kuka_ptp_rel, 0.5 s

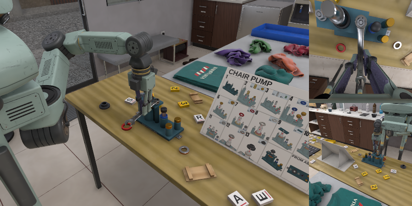R joints -59 109 66 128 61 95 -84, 552 -64 134, 1 0 -100, 17 -98 0, 16. Torso joints 579. Base. Camera 107 -588 598, 58 61 -54, 71 -70 -2

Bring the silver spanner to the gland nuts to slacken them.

PTP_REL {A1 3.52, A2 1.68, A3 2.00, A4 -1.62, A5 0.04, A6 -1.66, A7 -15.66}
GRIP(8.6)
